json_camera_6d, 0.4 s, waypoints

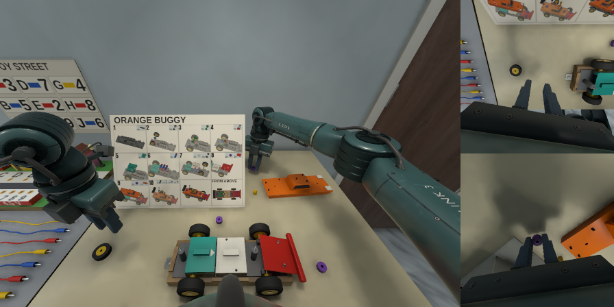R 95 54 625, -9 87 48, 90 28 -35, 20. L -259 151 328, 1 82 57, 98 12 -18, 25. Base. Head 0 35. Camera 440, 0 -82 -57
{"right": {"position": [0.095, 0.054, 0.625], "rotation": [0.436, -0.397, 0.807, 0.895, 0.280, -0.346], "gripper": 0.020}, "left": {"position": [-0.259, 0.151, 0.328], "rotation": [0.219, -0.561, 0.798, 0.976, 0.121, -0.182], "gripper": 0.025}, "base": [0.000, 0.000, 0.000], "head": [0.001, 0.610]}

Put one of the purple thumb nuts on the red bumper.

{"right": {"position": [0.152, 0.067, 0.594], "rotation": [-0.316, -0.497, 0.808, 0.947, -0.119, 0.297], "gripper": 0.010}, "left": {"position": [-0.259, 0.151, 0.328], "rotation": [0.219, -0.561, 0.798, 0.976, 0.121, -0.182], "gripper": 0.025}, "base": [0.000, 0.000, 0.000], "head": [0.004, 0.610]}
